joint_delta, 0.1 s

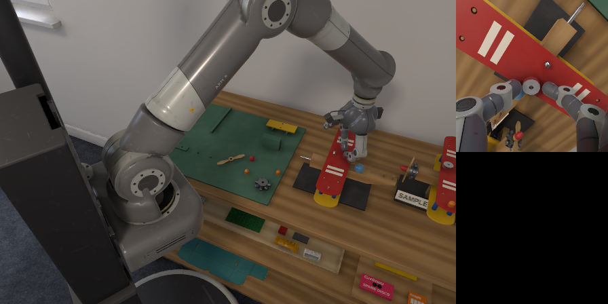R joints 3 41 -5 87 -12 60 -89, 675 -67 932, 0 0 -100, 44 90 0, 29, tips 0 -27 176, 30 120 161, 0 25 178, -30 124 157. Torso joints 772. Base. Camera -50 -518 1636, 40 63 -67, 84 -55 -2

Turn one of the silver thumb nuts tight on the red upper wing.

R546500564497445503280499t500500500i500503497m500500500r500500500
